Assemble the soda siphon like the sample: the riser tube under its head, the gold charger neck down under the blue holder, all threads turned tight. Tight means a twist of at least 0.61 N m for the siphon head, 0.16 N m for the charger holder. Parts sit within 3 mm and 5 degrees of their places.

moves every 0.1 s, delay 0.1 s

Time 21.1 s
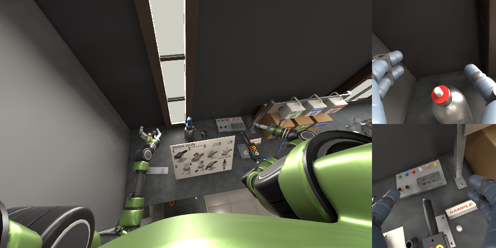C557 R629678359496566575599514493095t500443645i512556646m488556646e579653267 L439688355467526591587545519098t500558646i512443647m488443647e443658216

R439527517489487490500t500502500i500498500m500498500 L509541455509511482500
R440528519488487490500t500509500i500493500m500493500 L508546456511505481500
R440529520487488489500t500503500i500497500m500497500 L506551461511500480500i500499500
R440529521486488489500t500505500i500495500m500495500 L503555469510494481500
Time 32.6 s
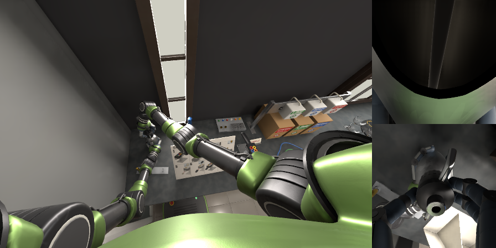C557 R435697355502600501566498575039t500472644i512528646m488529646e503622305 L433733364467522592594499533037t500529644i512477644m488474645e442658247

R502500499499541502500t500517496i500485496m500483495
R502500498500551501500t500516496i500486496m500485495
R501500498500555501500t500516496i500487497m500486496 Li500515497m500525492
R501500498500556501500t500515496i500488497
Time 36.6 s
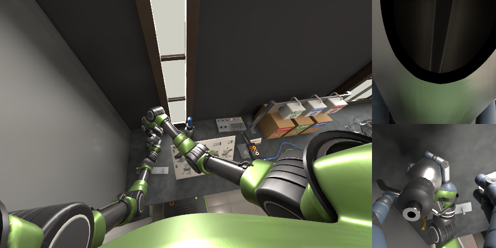C557 R443697361500600499598500482115t500433646i512565646m488565647e517641292 L433733364468523592594500533037t500529644i512477644m488475645e442658247

R557500493
R549501472t500502500
R535501457t500504501
R514501449t500506501
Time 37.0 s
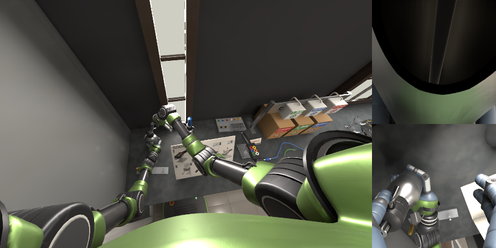C557 R460696362499600500598501482120t500428644i512565646m488565647e527647287 L433733364467522592594500533036t500529644i512477644m488475645e442658247

R498501449t500507502
R492500463t500507502
Rt500506502
hold
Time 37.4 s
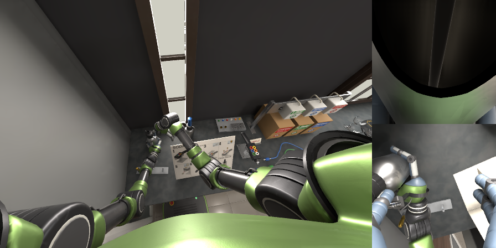C557 R462697347499600500598501481115t500433645i512565646m488565647e532653276 L433733363468521592594499533036t500529644i512477644m488475645e442658248

hold
hold
R486500489t500499500
R472500481t500498500
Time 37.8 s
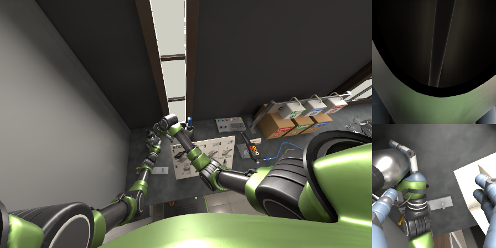C557 R461697345499600500598501481112t500437646i512565646m488565647e532653275 L433733363468521592594499533036t500529643i512477644m488475645e442658248

R456501481
R449500491t500497499
R450500512t500496499
R458499531t500495498
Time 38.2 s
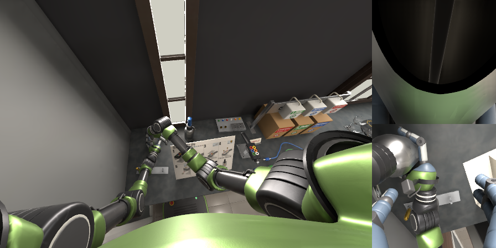C557 R450697341500600500598500481111t500437647i512565646m488565647e527652276 L433733364468522592594499533036t500529644i512477644m488475645e442658248

R474499547t500494498
R493499554
R514499553
R533499546t500496499
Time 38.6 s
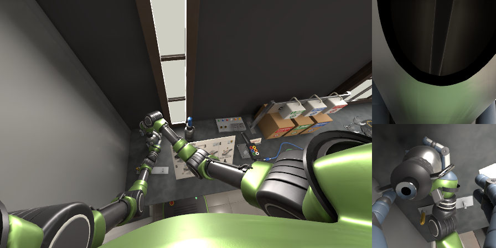C557 R440697353500600499598500482114t500434646i512565646m488565647e517643287 L433733364468523592594499533036t500529643i512477644m488475645e442658248

R547499530
R556499512
R556500490
R551500472t500502501
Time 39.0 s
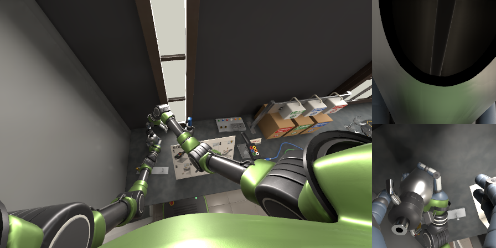C557 R451697364499600500598501482119t500429644i512565646m488565647e521643292 L433733364468523592594500533036t500529643i512477644m488475645e442658247

R536501455t500504501
R519501446t500506502
R497501444t500508502
R479501448t500508502
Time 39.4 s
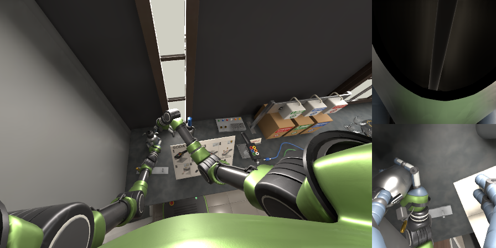C557 R464697353499600501598501481120t500428644i512565646m488565647e531652279 L433733363468522592594500533036t500529643i512477644m488475645e442658247

R461500461t500507502
R450500478500497500500
R445500503500491500500
R448500526500484500500t500498500
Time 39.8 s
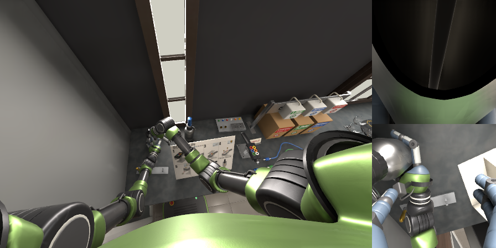C557 R455698340500600500598500481110t500438647i512565646m488565647e530653274 L433733363468521592594499533036t500529643i512477644m488475645e442658248

R459499547500480500500t500496499
R475499560500479501500t500495499
R498498564500479501500t500494498
R516498560500479501500t500494498
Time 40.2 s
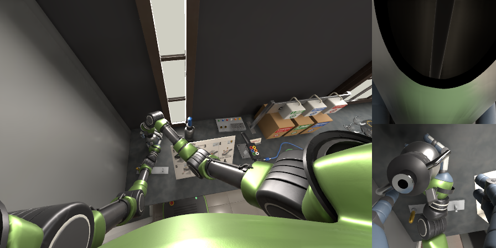C557 R440698352501600500600499500110t500438647i512565646m488565647e517643289 L433733364468522592594499533036t500529643i512477644m488475645e442658248

R522498547500479501500t500494498
R520496532500480501500
R512487517500486501500
R504477505t500502501i500495500m500496500
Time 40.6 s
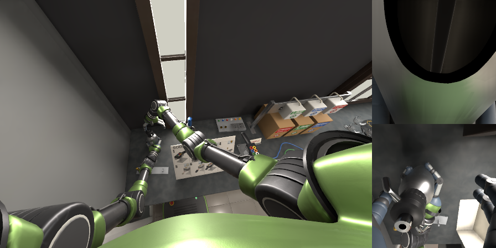C557 R445698368500600500597500525118t500430644i512565646m488565647e513631303 L433733364468523592594500533036t500529643i512477644m488475645e442658247

R495470492t500504501i500488500m500488500
R488470480i500488500m500488500
R481480469t500502501i500488500m500488500
R477489463i500488500m500488500
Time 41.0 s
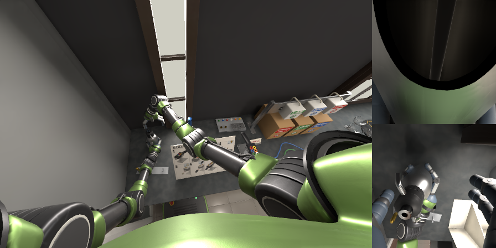C557 R444690368499600500595501531107t500432645i512556646m488556647e513630304 L433733363468522592594499533036t500529643i512477644m488475645e442658247

R479497464t500506501i500498500m500498500
R482499469500497500500t500517502i500492500m500492500
R489500480500486500500t500507500i500495500m500495500
R495500490500472500500t500509499i500495500m500495500
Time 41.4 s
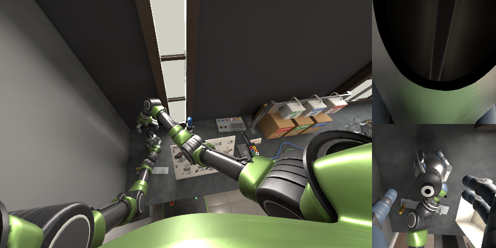C557 R437687357500600500595500531092t500439646i512548647m488548647e511634298 L433733364467522592594499533036t500529643i512477644m488475645e442658248

R499499496500462500500t500508499
R501500498500459500500t500510499 Li500513497m500524491
R501499499499470500500t500503500i500496500m500496500
R501499499499483500500t500514499i500487499m500487499
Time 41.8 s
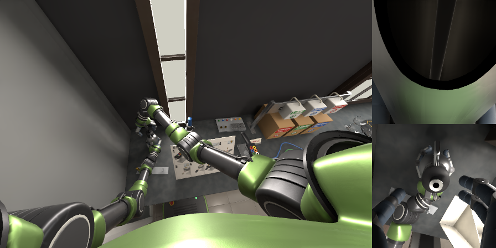C557 R436688355500600500578500562076t500450646i512543647m488543647e507629301 L433733363467522592594499534036t500529643i512477644m488475645e442658247

Rt500501500i500499500m500499500
Rt500513499i500495500m500495500
Rt500498500i500507500m500507500
Rm500505500
